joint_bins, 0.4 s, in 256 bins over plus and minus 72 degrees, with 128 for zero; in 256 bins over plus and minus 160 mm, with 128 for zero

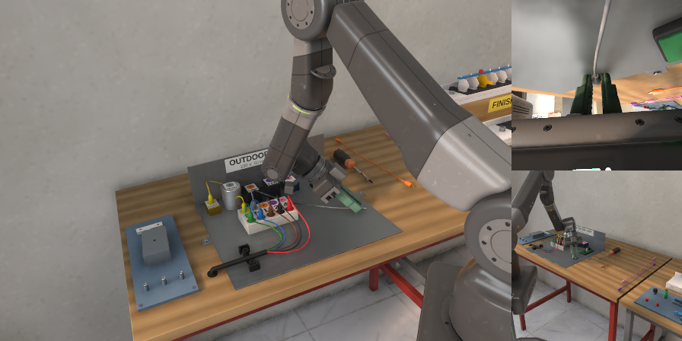R joints 25 60 89 -29 71 -21, 352 -316 799, -68 -19 -71, 26 -97 0, 11. Torso joints 438. Base. Camera 168 496 1333, 43 -78 -46, -89 -44 -10

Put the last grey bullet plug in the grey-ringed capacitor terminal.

128 122 127 132 132 123 0 128 128 128 128
